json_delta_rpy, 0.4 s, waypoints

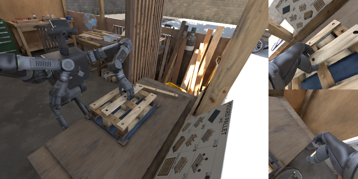R 346 -226 211, 0 0 -100, 37 -93 0, 62, tips 15 8 125, 21 85 126, 4 85 126, -12 85 122, -27 88 109. L 525 98 161, 0 0 -100, -100 1 0, 45, tips 15 -17 124, 21 -77 125, 4 -77 125, -13 -77 121, -28 -74 109. Base. Camera 980 -443 726, -47 67 -58, 80 60 5

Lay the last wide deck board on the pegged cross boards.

{"right": {"position": {"x": 0.3, "y": 0.1, "z": -0.1}, "thumb": {"thumb_x": 0.0, "thumb_y": -0.1, "thumb_z": 0.0}, "index": {"index_x": 0.0, "index_y": 0.2, "index_z": 0.0}, "middle": {"middle_x": 0.0, "middle_y": 0.2, "middle_z": 0.0}, "ring": {"ring_x": 0.0, "ring_y": 0.2, "ring_z": 0.0}, "little": {"little_x": 0.0, "little_y": -0.1, "little_z": 0.0}}, "left": {"position": {"x": -0.4, "y": 1.2, "z": -16.6}, "rotation": {"roll": 0.1, "pitch": 0.1, "yaw": 0.5}, "grip": 0.30, "thumb": {"thumb_x": 0.1, "thumb_y": -23.4, "thumb_z": -5.0}, "index": {"index_x": -0.2, "index_y": 12.0, "index_z": -2.0}, "middle": {"middle_x": 0.0, "middle_y": 6.3, "middle_z": -1.0}, "ring": {"ring_x": 0.3, "ring_y": 3.7, "ring_z": -0.5}, "little": {"little_x": 0.1, "little_y": -0.5, "little_z": 0.0}}, "base": {"forward": 0.1, "left": -0.4, "turn_left": 0.0}}
